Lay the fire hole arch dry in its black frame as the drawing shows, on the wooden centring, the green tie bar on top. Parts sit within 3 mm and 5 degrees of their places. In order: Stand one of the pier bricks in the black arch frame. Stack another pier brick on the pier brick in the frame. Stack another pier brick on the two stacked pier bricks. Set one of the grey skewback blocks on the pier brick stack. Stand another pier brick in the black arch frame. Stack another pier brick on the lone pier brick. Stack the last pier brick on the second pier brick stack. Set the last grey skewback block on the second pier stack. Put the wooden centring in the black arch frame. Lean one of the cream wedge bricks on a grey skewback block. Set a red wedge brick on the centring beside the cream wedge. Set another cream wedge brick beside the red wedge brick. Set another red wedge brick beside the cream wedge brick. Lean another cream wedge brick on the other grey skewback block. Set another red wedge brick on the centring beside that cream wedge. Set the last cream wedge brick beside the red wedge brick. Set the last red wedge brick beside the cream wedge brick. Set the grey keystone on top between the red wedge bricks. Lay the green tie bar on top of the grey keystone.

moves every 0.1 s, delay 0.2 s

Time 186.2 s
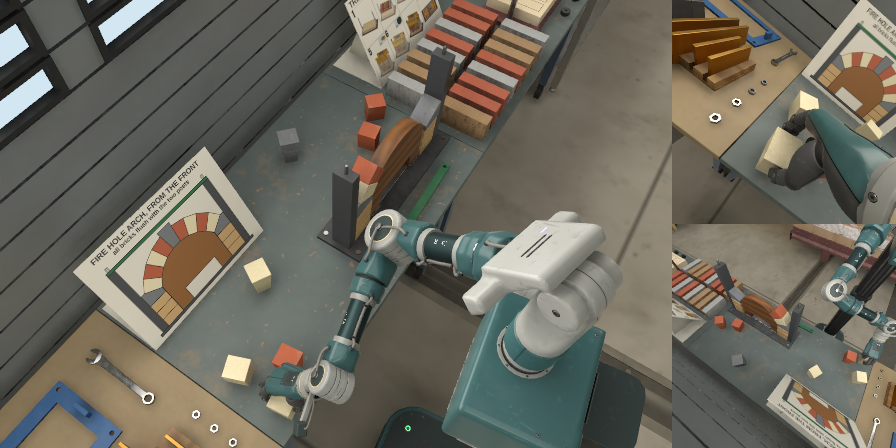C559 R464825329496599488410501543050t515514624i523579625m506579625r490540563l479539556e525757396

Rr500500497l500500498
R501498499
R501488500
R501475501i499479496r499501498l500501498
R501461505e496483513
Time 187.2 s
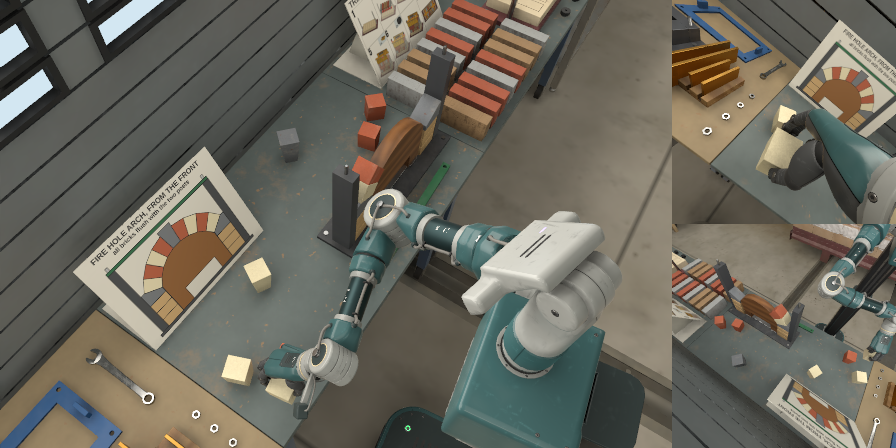C559 R465800335495599489410501543050t514514625i524578626m506579626r490541557l478541551e524746405

R506445523504501498500e502468520
R507446525504500498500e505468520
R507446526504501498500e507467521
R507447527504501498500e509468519
R508448529505501498500e511466518
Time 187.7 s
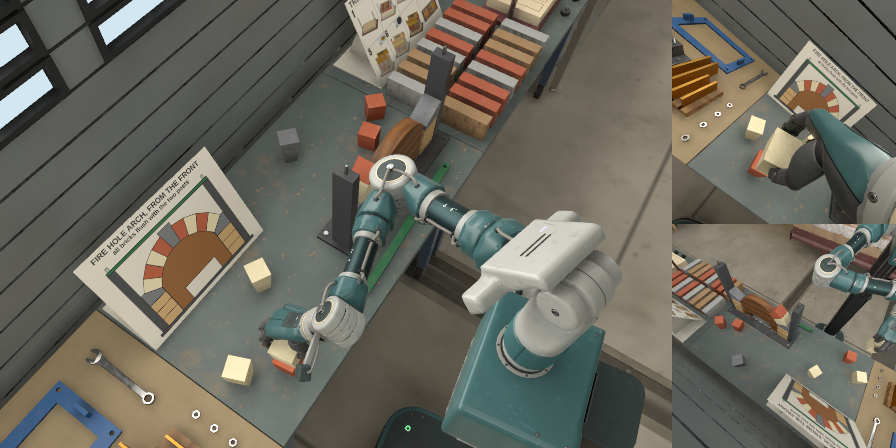C559 R469773348497600494410500544050t514514625i524578626m506579626r490542556l478542551e526730415

R508449530505501498500e514467518
R509451532505501498500e517467517
R509452534505501497500e521469518
R510455537505501497500e525472517
R510457538504501497500e528475516
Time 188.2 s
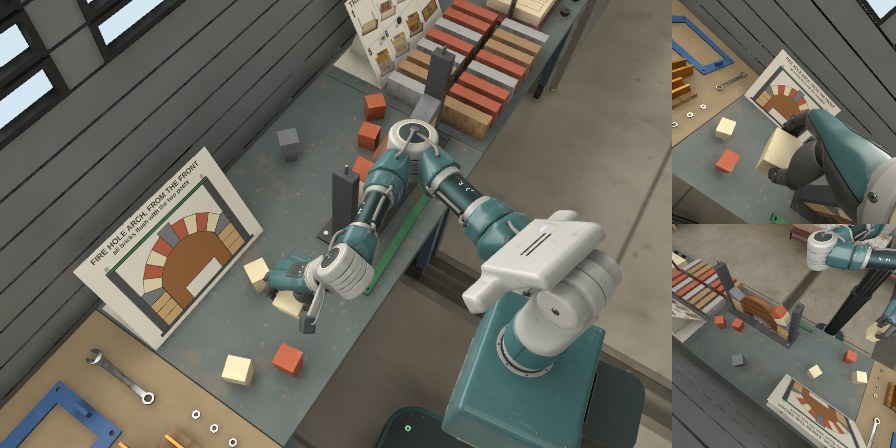C559 R473748365501600502411500545050t514514625i524578626m506578625r490542556l478542551e534714424

R512464540504501498500e533479516
R511471538504501498500
R508483525
hold
hold
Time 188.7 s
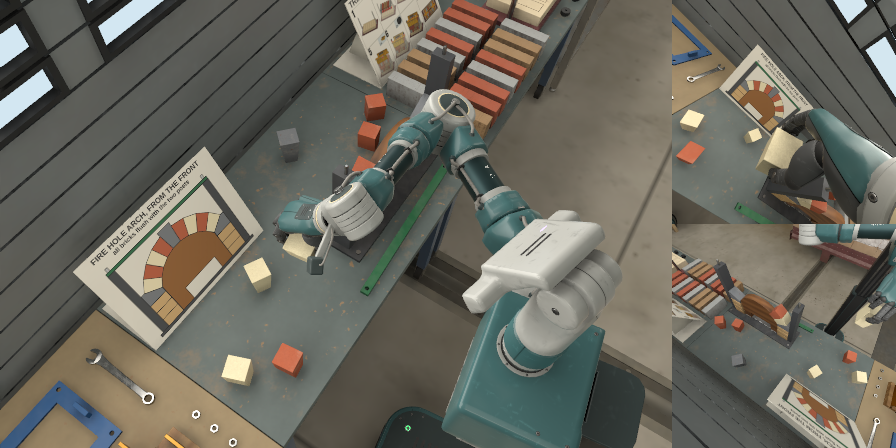C559 R479732384504600507412500547050t514514625i524578626m506578625r490542556l478542551e548705431

hold
hold
hold
hold
hold
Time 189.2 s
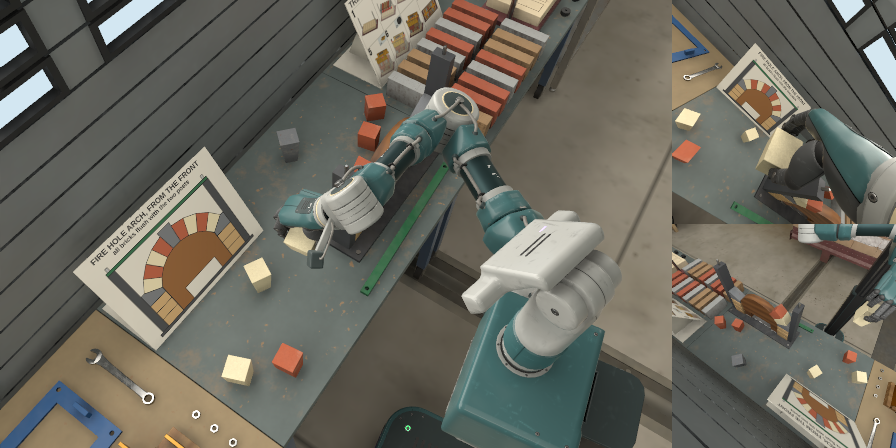C559 R478732384504600508412500547050t514514625i524578626m506578626r490542556l478542551e548705431

R501499498
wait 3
Rt505540488r500501500 B500498500
B499493500
B497484500
B495475500
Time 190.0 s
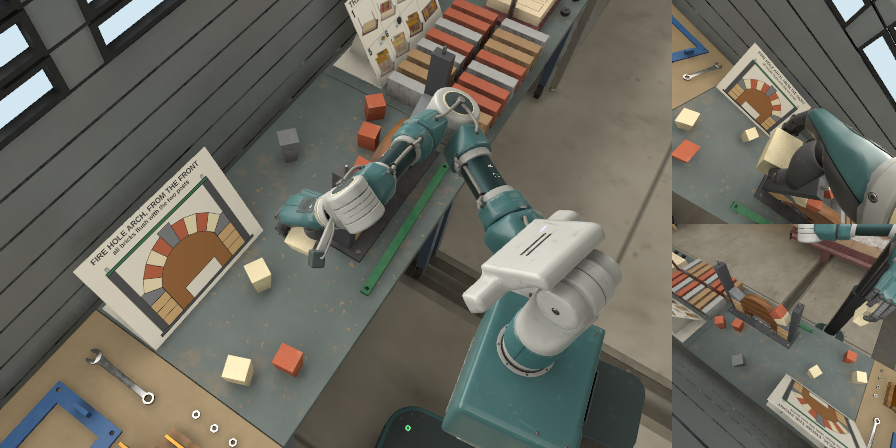C559 R479732384504600508412500547050t515514625i524578626m506578626r490543556l478542551e549705432

R503498501 B494467500
B493461499
B492456500
B491452500
B491449500
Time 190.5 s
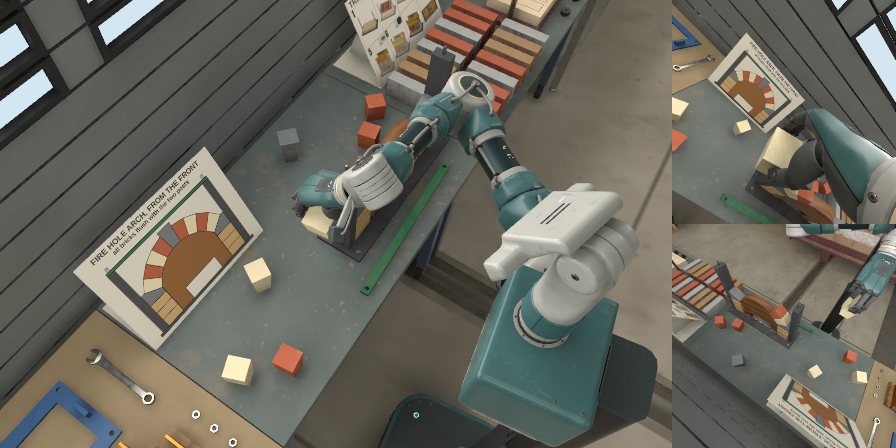C559 R489732399504600508412500547050t516514625i524578626m506578626r490543556l478542551e560705446

B490448500
B491449500
Rt502540488 B491452500
B492456499
B493461500
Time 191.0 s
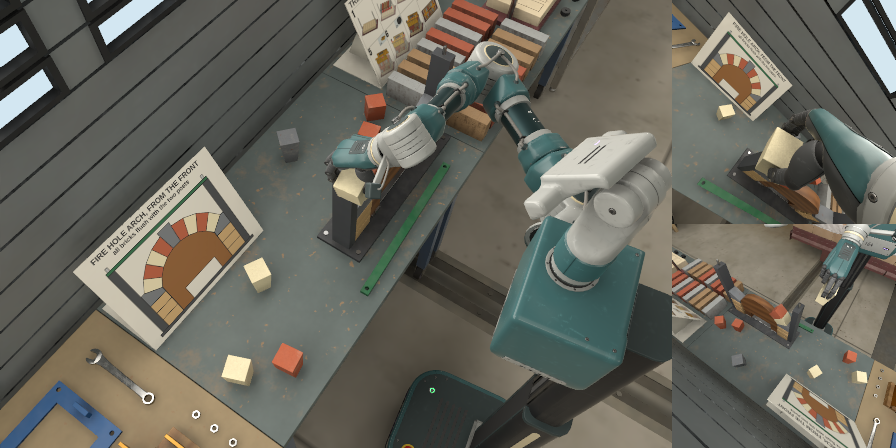C559 R505732420504600508412500547050t515514625i524578626m506578626r490543556l478542551e574705466

B494467500
B495475500
B497483500
B499491500
hold
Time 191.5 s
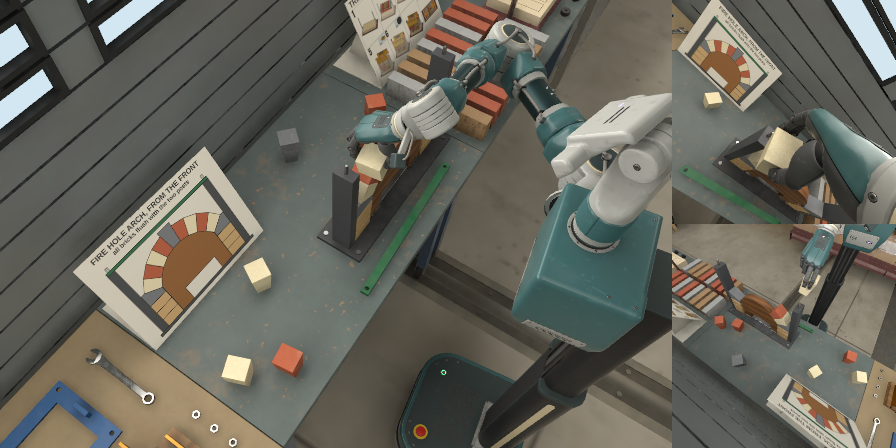C559 R515732432504600507412500547050t514514625i524578626m506579626r490543556l478542551e583705479

hold
hold
hold
hold
hold
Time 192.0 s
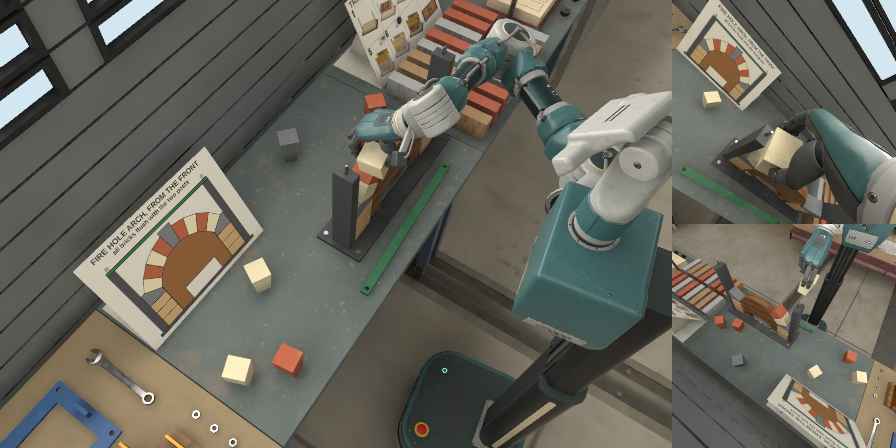C559 R514732432504600508412500547050t514514625i524578626m506579626r490543556l478542551e584705480

hold
hold
R503506515
R506514533
R508523547502500499500
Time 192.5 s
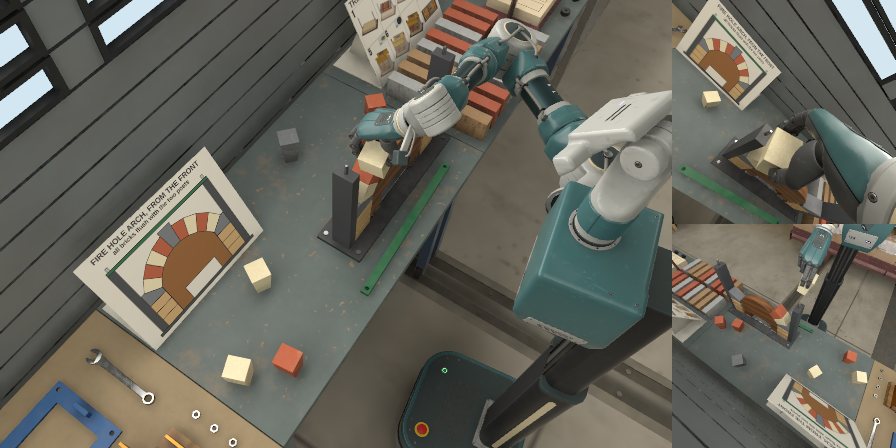C559 R514733434504600508411500547050t514514625i524578626m506579626r490543556l478542551e586705480

R507528548505500498500
R507532544509501495500
R508534540511503494500
R508539535512507493500
R508543530511509494500e506510500
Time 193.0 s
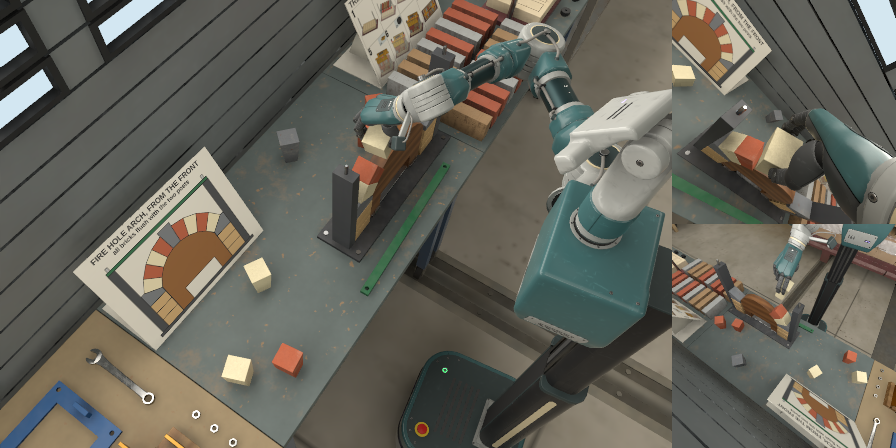C559 R519748458510598517412501548050t514514625i524578626m506579626r490543556l478542551e603711484

R505542520508507496500
R503535511505504498500
R502521502502501499500
hold
hold
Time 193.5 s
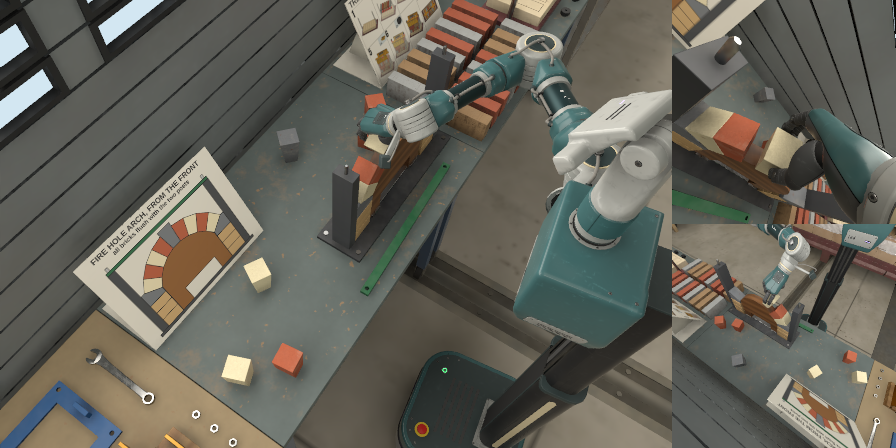C559 R521767469520594527418501557050t514514625i524578626m506579626r490543556l478542551e604717483

hold
hold
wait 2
R499498498
hold
R499498497
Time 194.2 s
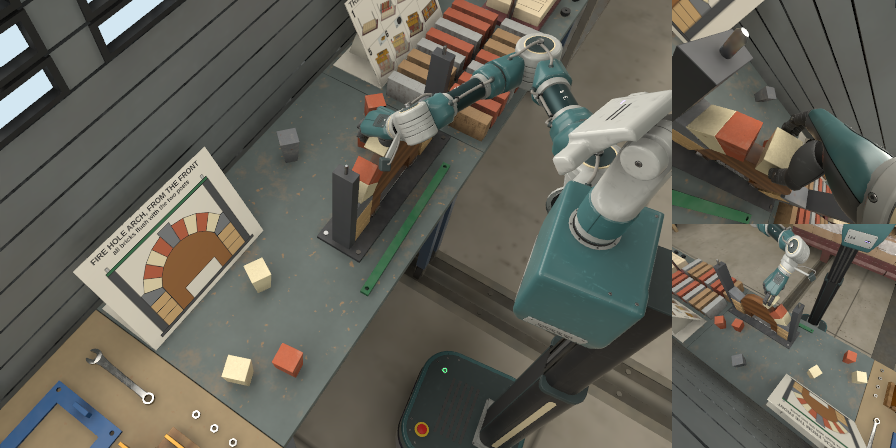C559 R521767469519594527417501556050t514514625i524578626m506579626r490543556l478542551e604717483

hold
hold
hold
R500489499
R500481498
R498486496501501500500
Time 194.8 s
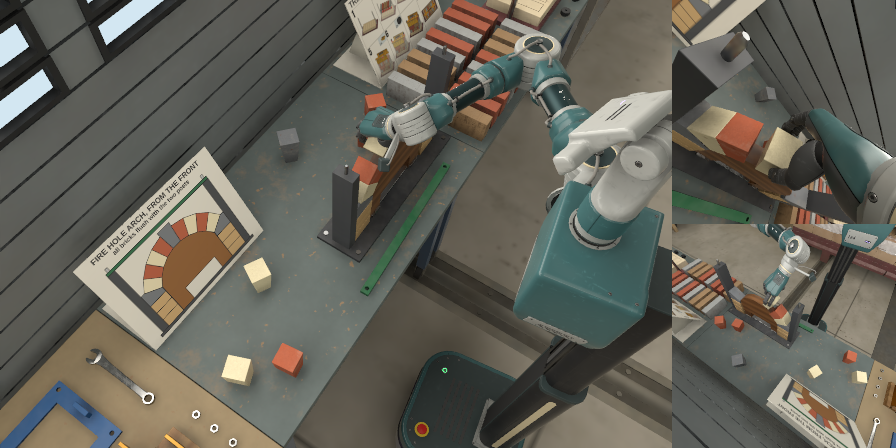C559 R521766469519594527417501556050t514514625i524578626m506579626r490543556l478542551e604717483

R497499493502501500500
R498504494
R499501497t504540488
hold
hold
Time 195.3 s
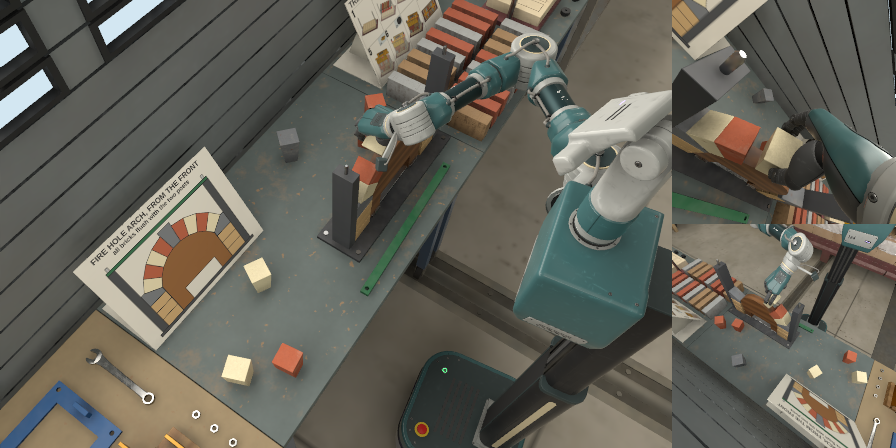C559 R520764467520594528418500557050t514514625i524578626m506579626r490543556l478542551e601717483

R500506496500500501500
R498513494
R498516494
R498511495
R499509496501501500500
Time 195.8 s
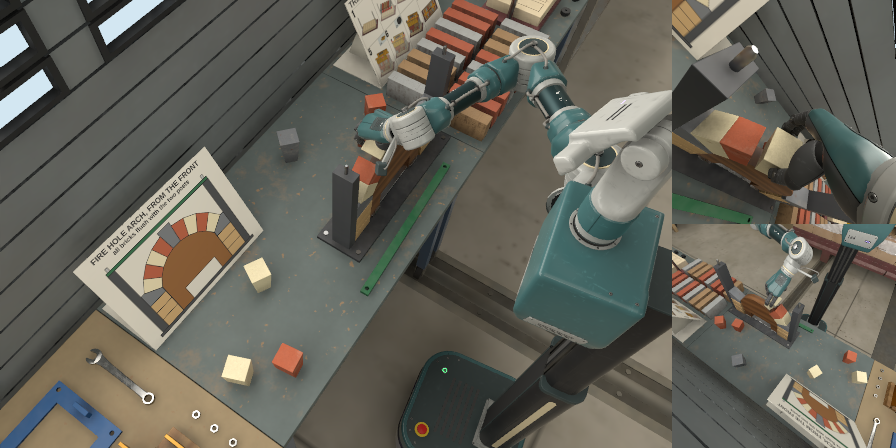C559 R519768466519594528418499557050t515514625i524578626m506579626r490543556l478542551e601719483

R499506496
R499504496
R499501495
hold
R500500496
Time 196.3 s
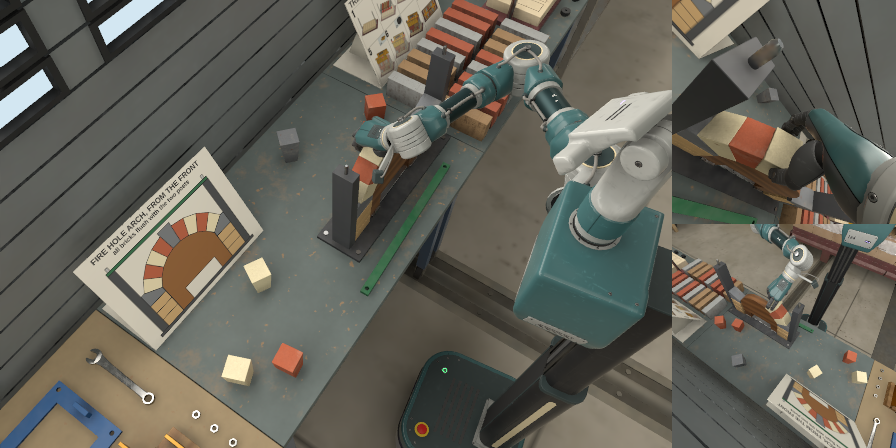C559 R518771466519594529419499558050t514514624i524578626m506579626r490543556l478542551e599720482

hold
hold
R500498498
hold
Rt506539488
hold
hold
R500498498
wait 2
R500499498t504529494i498485498m500486497
Rt501509499i499496499m500496499
Rt500499500i500501500m500501500
Rt500499500i500501500m500501500
Rt500499500i500502500m500502500
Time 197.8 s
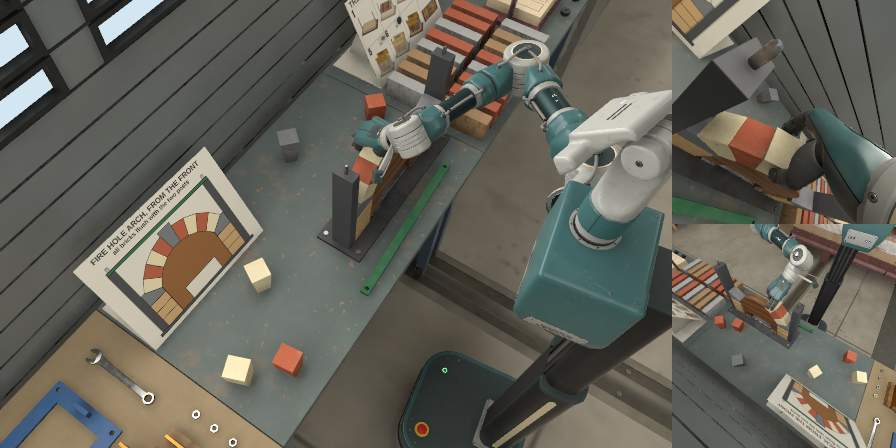C559 R518771466519594529418499558051t514513624i524579626m506579626r490543556l478542551e599720482

R501499498t501499500i500502500m500502500
Rt501494500i500506500m500506500r500499502l500499501
Rt501490500i500510500m500510500r500498503l500499503
Rt501493500i500508500m500508500r500497505l501498506
Rt500497500i500503500m500503500r500499506l500500504
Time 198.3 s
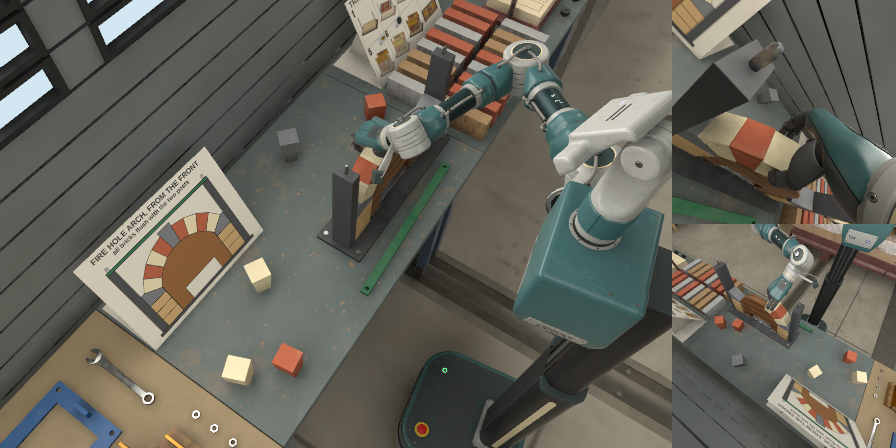C559 R518771465519594529418499558061t514508624i524584626m506584626r490543557l478541551e599720482

Rt500501500m500500499r500500504l500500502
Rr500500503l500500502
Rr500500502
Rr500500502
Rr500500502l500500502
hold
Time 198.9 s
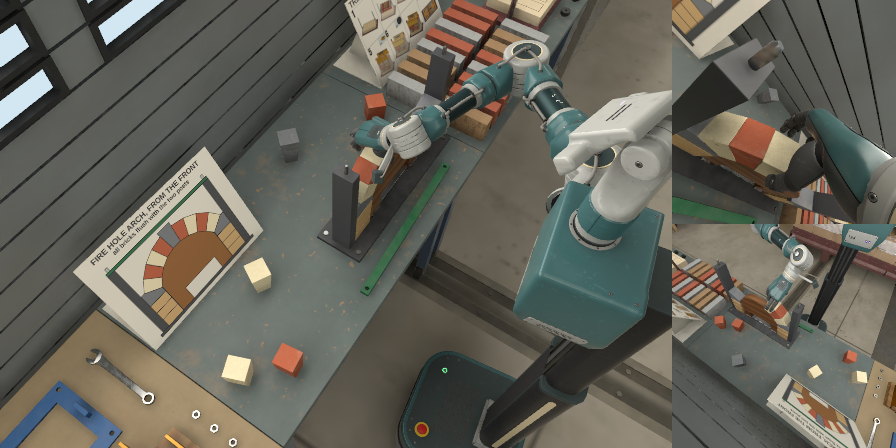C559 R518771466519594529418499558070t515504624i524589626m506590625r490541565l478540558e599720482

R500493497
R500483496
R499470501499500500500l501499501
R499460511497500500500
R500468528495501500500
R500488544492501500500
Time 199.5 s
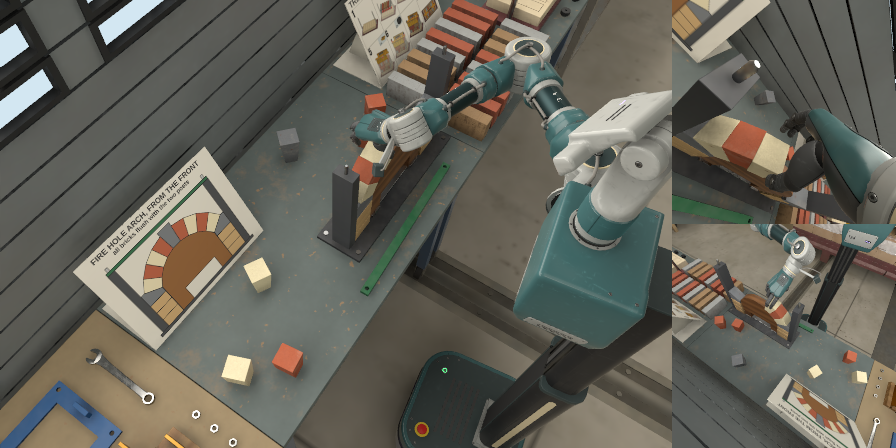C559 R518761467519594527418500558070t515504624i524589626m506590625r490540566l479539560e600717483

R498511552491501500500
R494525552491499500500
R491535547492497499500e508504500
R491540543493496499500
R493544539494495499500
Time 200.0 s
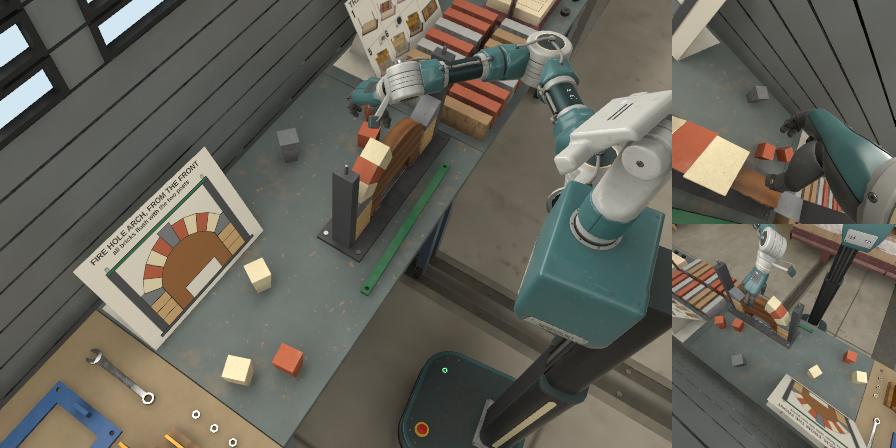C559 R516766491520597513418509557070t515504625i524589626m506590625r490540566l479539560e608716484

R495547537494494499500
R498548536495494499500
R502549534496493498500
R506550532497493498500
R509551530497493498500
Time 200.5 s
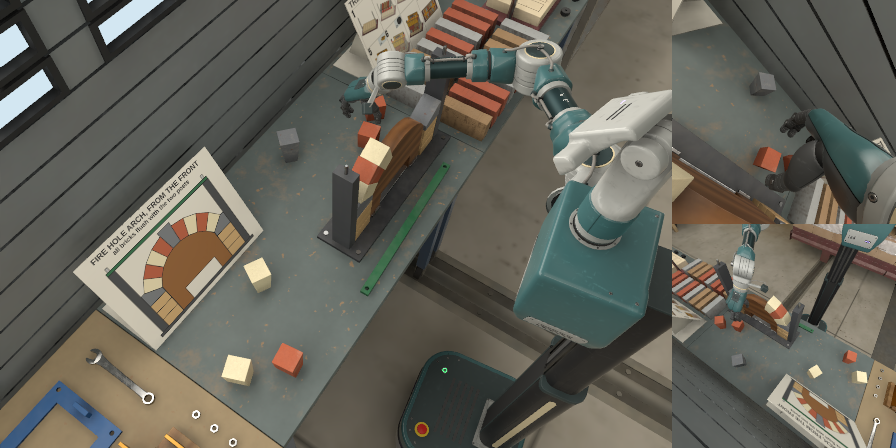C559 R514789510522597504413517547070t515504625i524589626m506590625r490540566l479539560e605722482

R511546526498495499500
R512539521499497500500
R509526513
R505512505
hold
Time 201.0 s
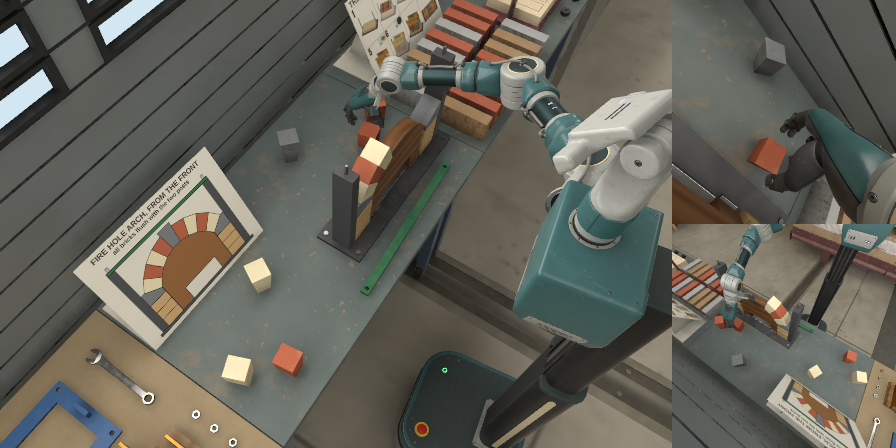C559 R519810523523597502411521540070t515504625i524589626m506590625r490540566l479539560e600731480

hold
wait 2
R501501499e495499500
R502510500500500499500
R502519502
R503525500
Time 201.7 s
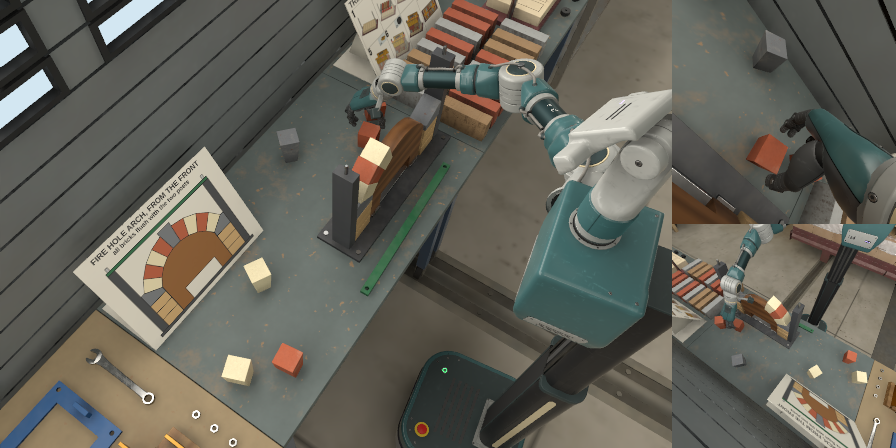C559 R519812524523597503411520540070t515504625i524589626m506590625r490540566l479539560e599731479

R503524499
R503520498
R502514498
R501507498
R501502498
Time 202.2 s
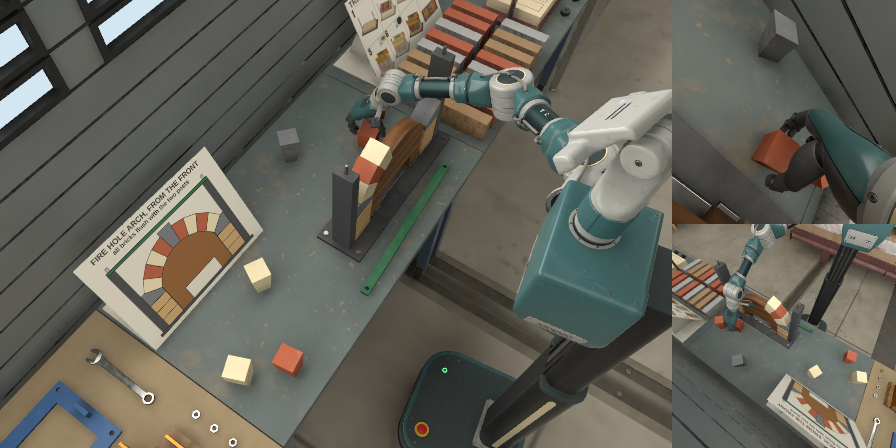C559 R520823525524597502411521540070t515504625i524589626m506590625r490540566l479539560e595737477

hold
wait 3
Rt500502500i500499500m500497500
Rt500508500i500493500m500492500
Rt500511500i500489500m500488500
Rt500511500i500489500m500488500
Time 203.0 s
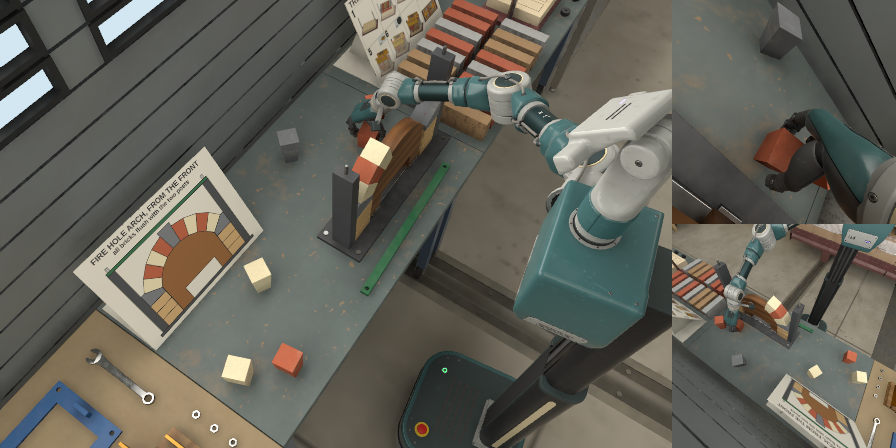C559 R520825525524597503411521540069t515505625i524589626m506588625r490540566l479539560e595737476

Rt500510500i500501500m500501500
Rt500506499i499498499m500498499
Rt501521497i499491499m500491498r500500498l500500498
Rt503533492i498481497m499481495r500500497
Rt503536491i498480497m499480495l501500497
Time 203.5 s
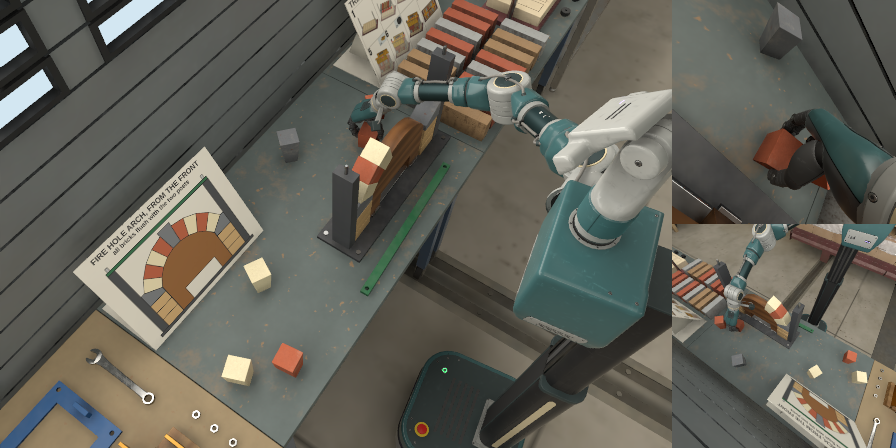C559 R520824525524597503411521540054t515513625i524583625m506583625r490540566l479539560e595737476

Rt503538489i498478496m499478494r500500497l501501497
Rr500500497
Rl500500498
Rt503538489i499479496r500500497l500500498
hold
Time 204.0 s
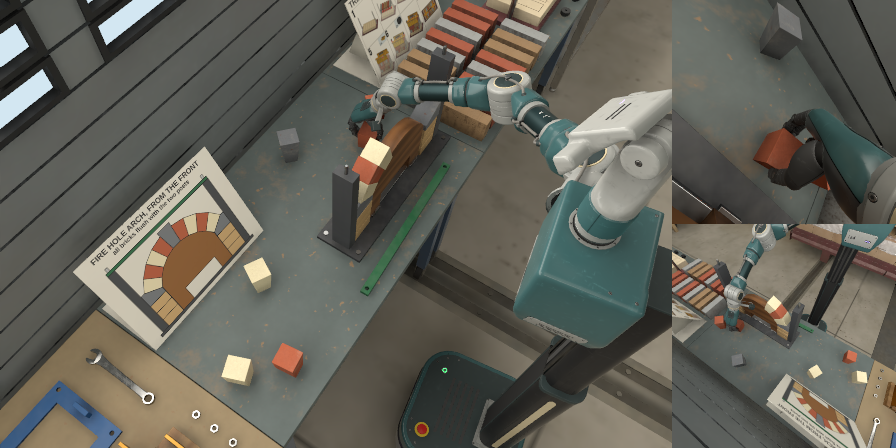C559 R520825525524597503411521540051t515514624i523581625m506580625r490540561l479540555e595737476

Rr500501497l500501498
hold
hold
Rr499501498l500501498
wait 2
R501487497
R501475496t502538489r500501499
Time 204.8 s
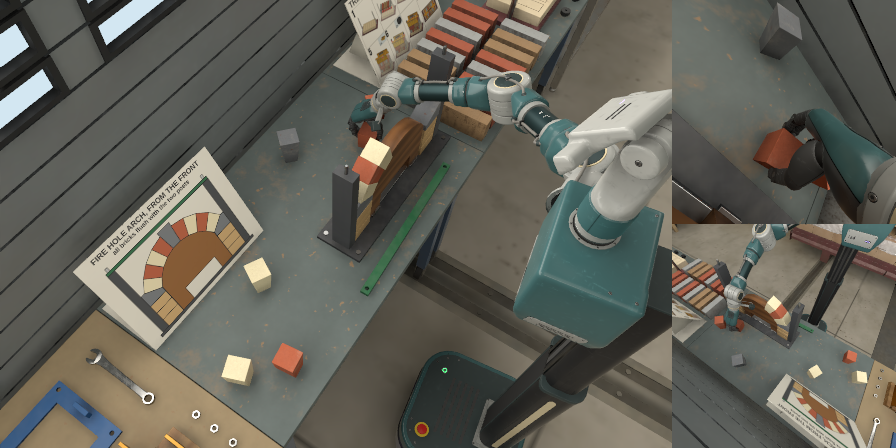C559 R520825525524597503411521540051t515514624i524581625m506580625r490542556l478541551e595737476

R500461494500501500500
R499454489501502500500
R497449483502503499500e514477509
R495447478503505499500e511476508
R494447476503506498500e508478506
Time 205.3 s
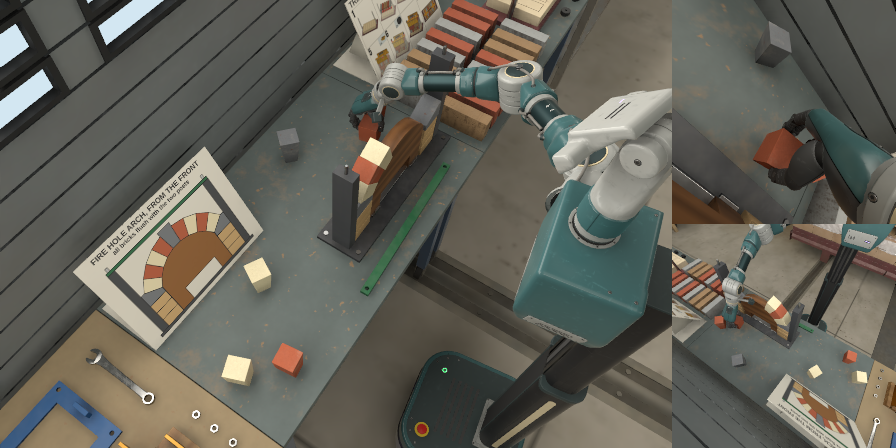C559 R520810522524597503411520542051t515514624i524581625m506580625r490543556l478541551e602729481

R495447474503506498500e504480505
R495448474503505498500
R496448474504505498500
R498449472504505497500
R500449470505505497500
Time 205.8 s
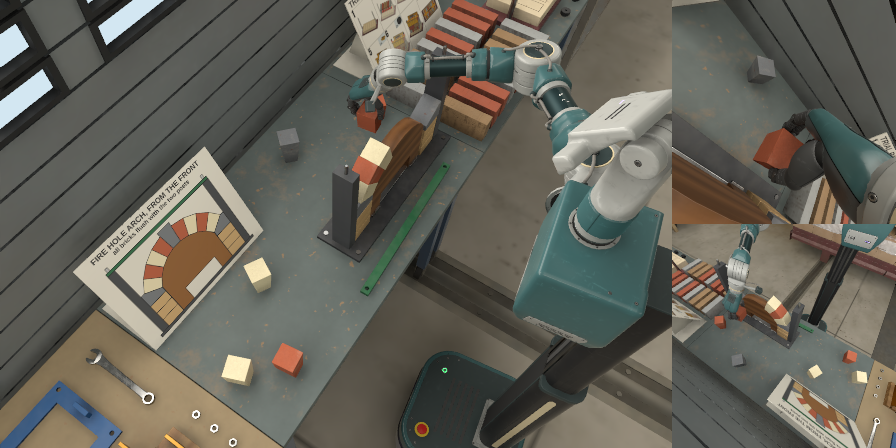C559 R517784511527596506416520551051t515514624i524580625m506580625r490543556l478541551e606719483

R504453466505504496500
R509459461506504496500
R516474456506504496500
R522489454505503496500
R524502459503502497500e505499500
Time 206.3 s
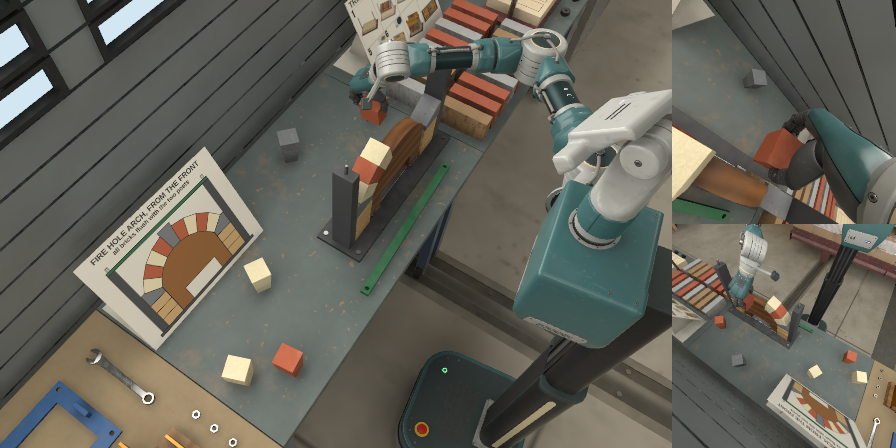C559 R520762495533594513422519559051t515514624i524580625m506580625r490543556l478541551e606713484

R521508468501501498500e506500500
R512507482e504500500
hold
R500499498
R500499498
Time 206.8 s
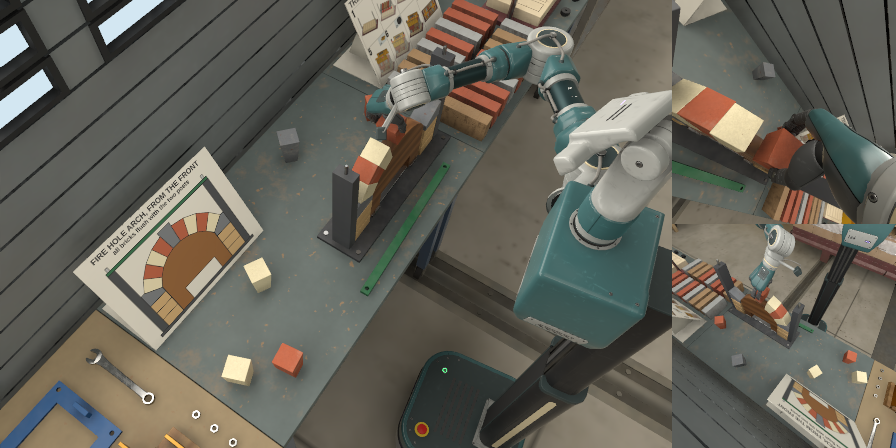C559 R529763480536592516424519562051t515514624i524580625m506580625r490543556l478541551e608713484

hold
hold
R498505495501499500500
R495511492501498500500
R494514491501498500500
R495511492
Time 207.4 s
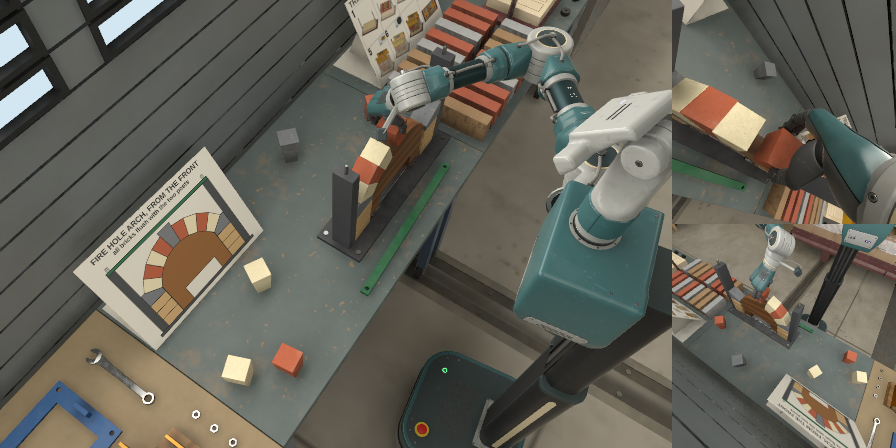C559 R528765479536592516423519561051t515514624i524580625m506580625r490543556l478541551e607714484

R496508493
R497505494
R498503495
R499502495
hold
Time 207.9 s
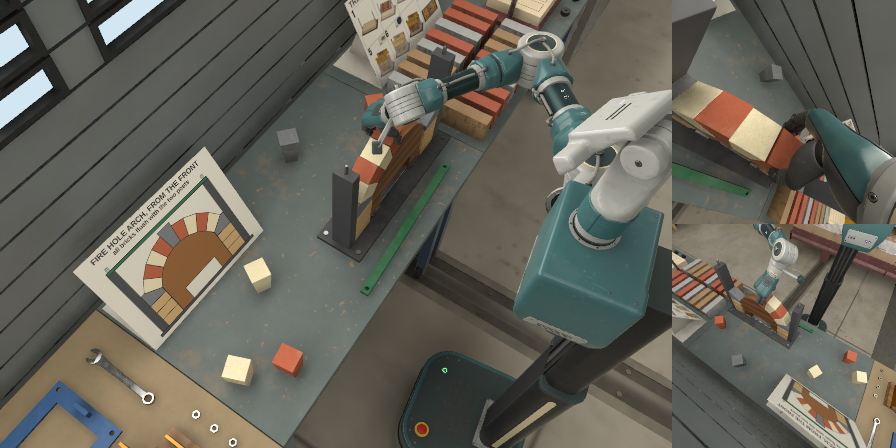C559 R526770477536592517423519560051t514514624i524580625m506580625r490543556l478541551e604716483

hold
R500498498500500500500
hold
R500499498
hold
R500498498
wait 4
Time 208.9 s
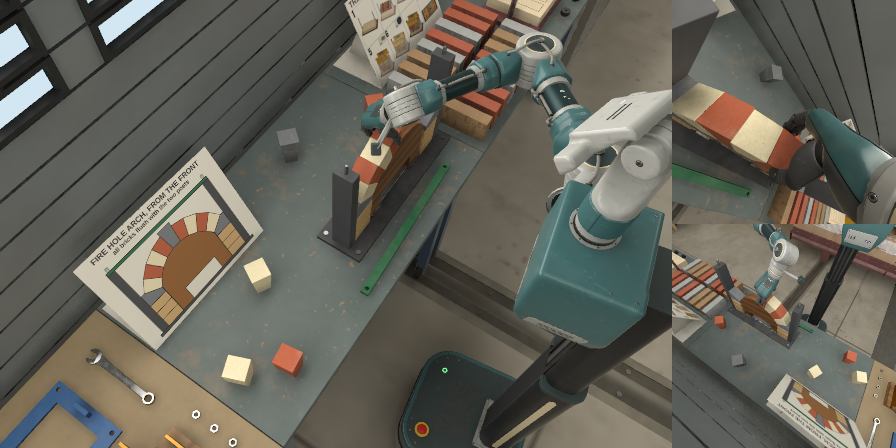C559 R525770476536592517423519561052t514514624i523581625m506581625r490543556l478541551e604716483

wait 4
R501499498t502522496i499488499m500488497
Rt500502500i500499500m500499500
Rt500499500i500501500m500501500
Rt500499500i500501500m500501500
Rt500499500i500502500m500502500
Rt500498500i500502500m500502500
Rt501491500i500508500m500508500r500498502l500499502
Rt501491500i500509500m500509500r500498506l501498505
Rt501494500i500506500m500506500r500499505l500499504
Ri500500499m501500500r500500503l500499503
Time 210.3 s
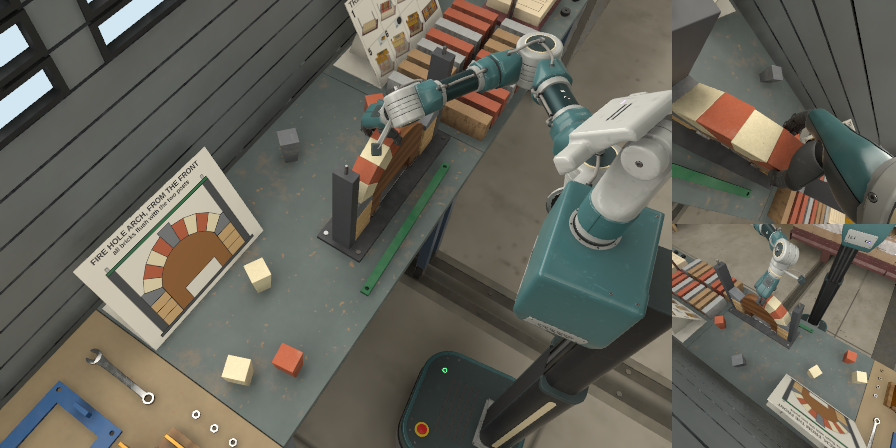C559 R525770476536592517423519561065t514507625i524587626m506587626r490541557l478541552e604716483

Ri500498500m500498500r500500502l500500502
Rt500501500r500500502
Rl501500502
Rr500500502
Rr500500502l500500502
R500499498r500500502l500500502
R498493498r500500502
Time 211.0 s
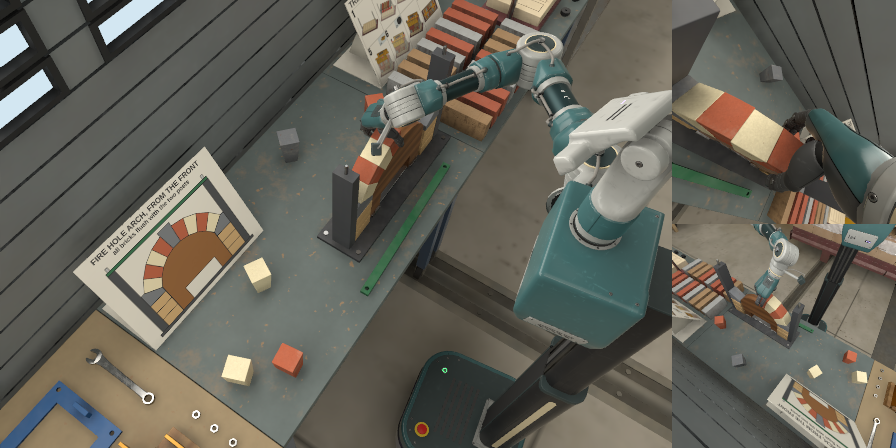C559 R526770476536592517423519561070t515504625i524589625m506590625r490541564l478539558e604716483

R496486498
R493476501502501500500
R491470505503502500500
R486468516506505500500
R482472526509508499500
R479482532510509499500
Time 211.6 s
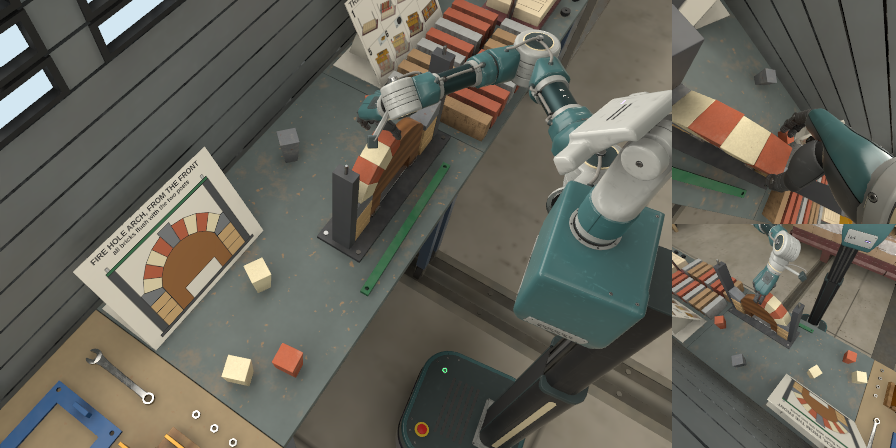C559 R522760478536591519424517563070t515504625i524589625m506590625r490541566l478539559e600713483

R480490532508507499500
R488496522505504499500
hold
hold
hold
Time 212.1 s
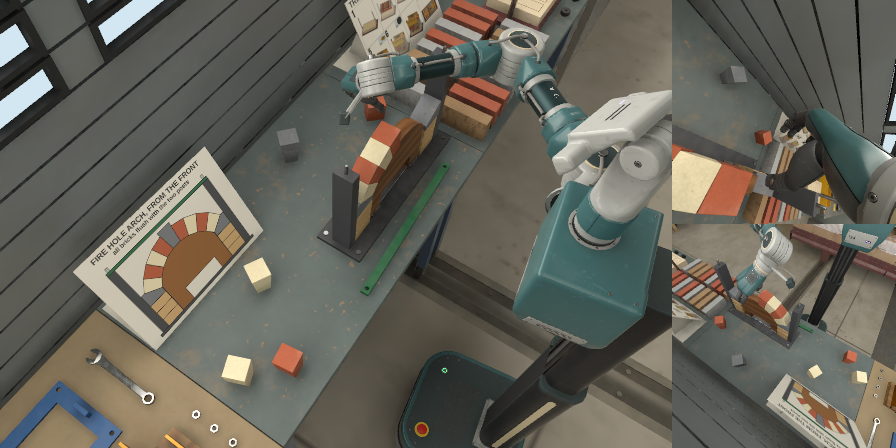C559 R514753492541588525432511572070t515504625i524589625m506590625r490541566l478539559e592712482

R501500498501500500500
R500500499
hold
hold
hold
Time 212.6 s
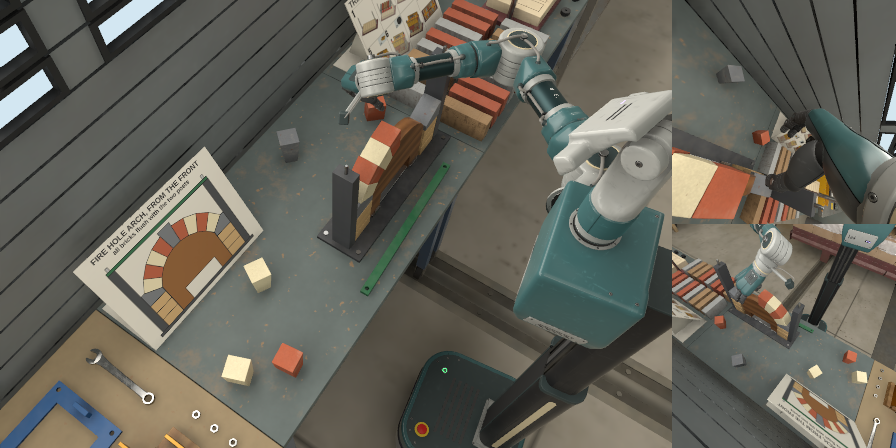C559 R514753493541587526432510573070t515504625i524589625m506590625r490541566l478539559e592712482

B501503500
B503509500
B506518500
B508526500
B511533500
B513540500
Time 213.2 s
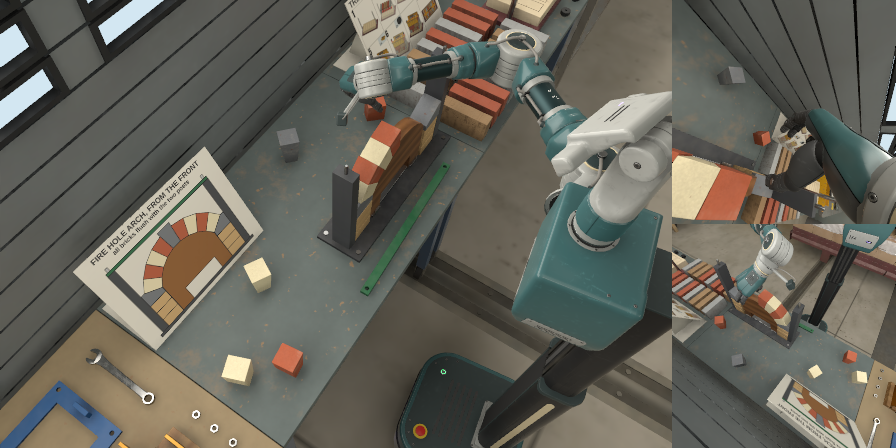C559 R511753490541588526432510573070t515504625i524589625m506590625r490541566l478539559e587712477

B515546500
B517552500
B519557500
B521562500
B521565500
